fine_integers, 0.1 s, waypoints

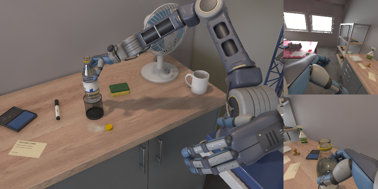R 532 -667 214, 73 23 -65, 30 -95 0, 54, tips 12 4 105, 17 70 105, 3 72 105, -10 68 102. L 541 32 482, 24 -76 -61, -95 -32 3, 81, tips 13 10 103, 18 -89 104, 3 -89 105, -11 -90 102. Camera 779 252 798, -38 -71 -60, -88 47 -1
53190,-66664,21380,-27099,-4104,-12489,5440,1191,428,10516,1682,7026,10521,280,7230,10498,-1035,6850,10196,54132,3194,48163,19727,-14046,9474,8060,1260,1026,10333,1775,-8897,10428,335,-8946,10526,-1057,-9014,10208

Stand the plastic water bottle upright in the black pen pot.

53226,-66634,16380,-27005,-4098,-12671,3986,1465,2597,10421,1755,5717,10365,320,6838,10489,-1043,6508,10133,54096,3232,48122,19722,-14046,9490,8060,1259,1026,10332,1775,-8897,10428,335,-8946,10526,-1057,-9014,10208
